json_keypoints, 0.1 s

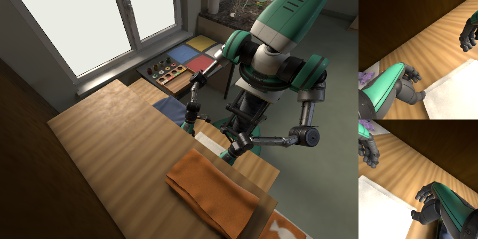R 611 -91 98, -7 16 -98, 99 9 -6, 32, tips 15 23 124, 21 70 125, 4 70 125, -13 70 121, -28 73 109. L 616 101 101, -7 -16 -98, -100 8 5, 31, tips 15 -24 125, 21 -70 126, 4 -70 125, -13 -70 122, -27 -72 109. Base. Camera 944 204 949, -39 -43 -81, -69 72 -6
{"right": {"points": [620.0, -110.0, 215.9, 585.6, -92.9, 99.3, 637.1, -88.2, 96.3], "thumb": [15.2, 23.4, 124.2], "index": [20.8, 70.0, 125.0], "middle": [4.0, 70.3, 125.1], "ring": [-12.6, 70.5, 121.4], "little": [-27.8, 72.6, 109.4]}, "left": {"points": [624.0, 120.6, 219.3, 590.3, 103.1, 102.6, 641.4, 98.8, 99.8], "thumb": [14.9, -23.8, 124.5], "index": [20.8, -69.9, 125.5], "middle": [4.4, -70.4, 125.4], "ring": [-12.8, -70.4, 121.8], "little": [-27.5, -72.3, 109.3]}, "base": [0.0, 0.0, 0.000]}

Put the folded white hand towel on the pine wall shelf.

{"right": {"points": [620.1, -110.3, 215.8, 585.4, -93.3, 99.3, 637.0, -88.5, 96.1], "thumb": [15.1, 23.2, 124.3], "index": [20.9, 69.9, 125.0], "little": [-28.3, 72.2, 109.7]}, "left": {"points": [624.2, 120.5, 219.3, 590.4, 103.0, 102.6, 641.6, 98.7, 99.8], "thumb": [14.8, -23.1, 124.3], "index": [20.8, -70.3, 124.8], "middle": [4.6, -71.1, 124.7], "ring": [-12.7, -70.0, 121.8], "little": [-27.4, -72.5, 109.3]}, "base": [-9.3, 1.0, 0.000]}
